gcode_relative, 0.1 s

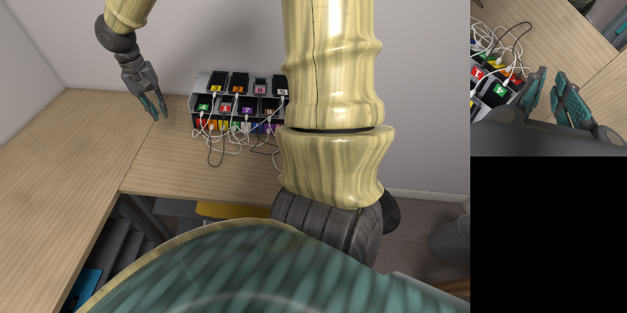R 631 -299 205, -14 -9 -99, 53 83 -15, 20. Base. Head -50 51. Camera 98 -59 629, 41 -47 -78, -76 -65 0

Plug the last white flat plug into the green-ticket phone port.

G91 G1 X-1.3 Y10.0 Z7.6 A0.9 B-0.9 C0.0 S19.6
